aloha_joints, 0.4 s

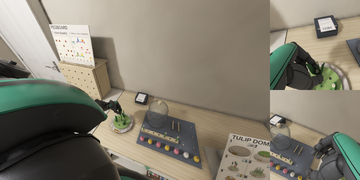R joints 54 65 -34 118 -87 74 -151, 420 -161 480, -18 38 -91, 91 42 -1, 30, tips 15 24 125, 21 69 126, 4 70 125, -12 70 122, -28 72 109. L joints 56 103 -110 115 -33 -15 159, 315 437 154, 25 -39 -89, -84 -54 0, 4, tips 16 -33 125, 16 -58 126, 7 -44 66, -10 -41 59, -21 -40 54. Torso joints 421. Base. Head 42 38. Camera 66 58 713, 58 53 -62, 67 -74 0
[0.983, 1.797, -1.917, 2.008, -0.573, -0.268, 2.780, 0.04, 0.016, -0.033, 0.125, 0.016, -0.058, 0.126, 0.007, -0.044, 0.066, -0.010, -0.041, 0.059, -0.021, -0.040, 0.054, 0.946, 1.130, -0.587, 2.059, -1.511, 1.293, -2.628, 0.31, 0.015, 0.024, 0.125, 0.021, 0.069, 0.126, 0.004, 0.070, 0.125, -0.012, 0.070, 0.122, -0.028, 0.072, 0.109, 0.421, 0.000, 0.000, 0.000, 0.733, 0.665]

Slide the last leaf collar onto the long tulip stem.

[0.992, 1.691, -2.014, 1.949, -0.637, -0.403, 2.919, 0.00, 0.017, -0.039, 0.123, 0.017, -0.052, 0.124, 0.007, -0.044, 0.067, -0.010, -0.041, 0.059, -0.021, -0.040, 0.054, 0.946, 1.129, -0.587, 2.058, -1.511, 1.293, -2.628, 0.31, 0.015, 0.024, 0.125, 0.021, 0.069, 0.126, 0.004, 0.069, 0.125, -0.012, 0.070, 0.122, -0.028, 0.072, 0.109, 0.421, 0.000, 0.000, 0.000, 0.732, 0.665]
